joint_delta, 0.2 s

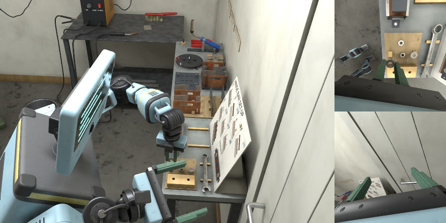R joints 62 101 33 135 77 -64 -108, 412 -342 1260, 99 8 -7, 5 -96 -29, 110. L joints 136 23 -90 95 -79 93 125, 519 73 903, 0 0 -100, 81 -59 1, 23. Torso joints 288. Base. Camera 212 -747 1827, 26 75 -61, 95 -32 1

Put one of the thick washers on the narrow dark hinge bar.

R500500500499501500499500 L505546511479500525366477 B500500500
